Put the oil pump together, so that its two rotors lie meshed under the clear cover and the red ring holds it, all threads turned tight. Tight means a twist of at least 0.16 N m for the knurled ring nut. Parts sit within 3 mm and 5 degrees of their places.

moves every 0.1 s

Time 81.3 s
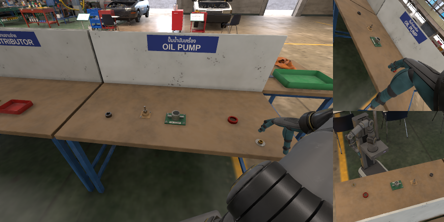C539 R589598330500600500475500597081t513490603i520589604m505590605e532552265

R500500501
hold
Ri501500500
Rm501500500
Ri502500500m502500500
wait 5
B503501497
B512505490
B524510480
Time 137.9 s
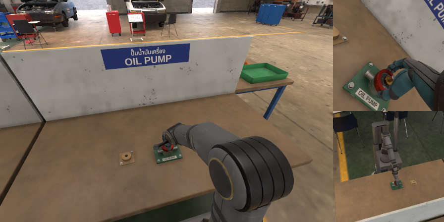C538 R502641366500600499481501598051t508508604i521571605m506573605e531548281

R502499501501518500500t509529495
R502499501500514500500
R501500500500499500500t512529495
hold
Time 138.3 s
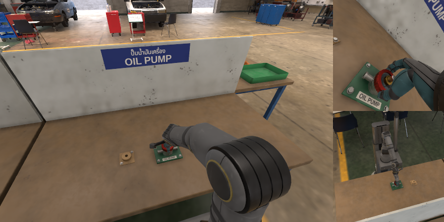C538 R502641366500600500489500599051t508508604i521571605m506573605e530548281

Rt513529494
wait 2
R500499500t509524497i497488499m499488498
Rt503509500i499495500m499495500
Rt499500500i501500500m500501500
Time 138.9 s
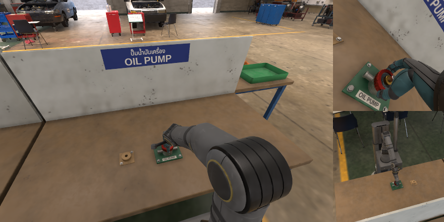C538 R502641366500600500486500599052t510507604i520571605m506573605e530548280

R501497500t500499500i501501500
R501492500t500499500i500502500m500502500
R501484501t500498500i500502500m500502500
R501473501t501495500i499505500m500504500
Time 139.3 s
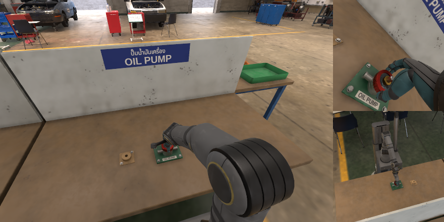C538 R502639366500600500487500599057t509505604i521574605m506576605e530548279

R501464501t502490500i499509500m500509500
R500461500
R500463500t502495500m500504500
R500471500
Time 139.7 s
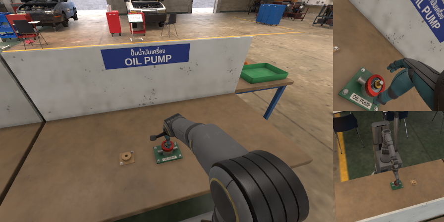C538 R502628366500600500487500599075t511495604i520582605m506584605e530547272

R500479501m500499500
R500488500
hold
hold
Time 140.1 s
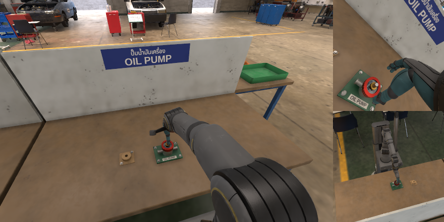C538 R502622366500600500487500599075t512495604i520582605m506583605e530547270

hold
hold
hold
hold
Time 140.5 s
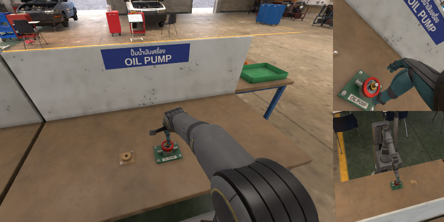C538 R502622366500600500487500599075t512495604i520582605m506583605e530547270

hold
hold
hold
hold
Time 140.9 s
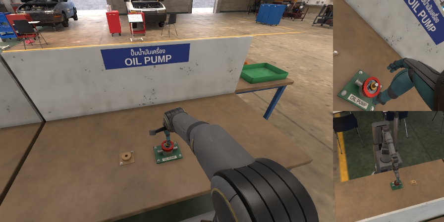C538 R502622366500600500487500599075t512495604i520582605m506583605e530547270

done
